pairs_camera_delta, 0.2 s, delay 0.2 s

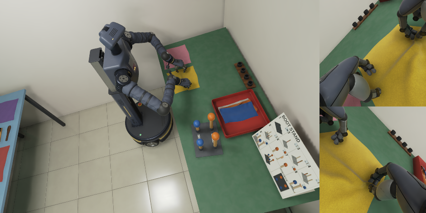R 220 -167 1799, 20 50 84, 91 -41 2, 0, tips 16 48 121, 23 62 124, 6 65 124, -10 43 56, -22 42 51. L 188 -316 1892, 21 50 84, -98 7 21, 41, tips 15 -21 125, 24 -76 125, 6 -77 125, -10 -40 66, -21 -39 59. Base. Camera 1489, -21 -50 -84

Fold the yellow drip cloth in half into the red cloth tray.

R: position x=+0 y=+0 z=+0 grip=-1 thumb thumb_x=+0 thumb_y=+6 thumb_z=-3 index index_x=+0 index_y=-4 index_z=-1 middle middle_x=+0 middle_y=-3 middle_z=-1 ring ring_x=-1 ring_y=+0 ring_z=+1 little little_x=+0 little_y=+0 little_z=+0 | L: position x=-4 y=-2 z=-4 rotation rx=+0.6 ry=+0.0 rz=-0.2 grip=+10 thumb thumb_x=+0 thumb_y=+7 thumb_z=+0 index index_x=+0 index_y=-3 index_z=+0 middle middle_x=+0 middle_y=-3 middle_z=+1 ring ring_x=+0 ring_y=+0 ring_z=+0 little little_x=+0 little_y=+0 little_z=+0 | base forward=+0 left=+0 turn_left=+0.0
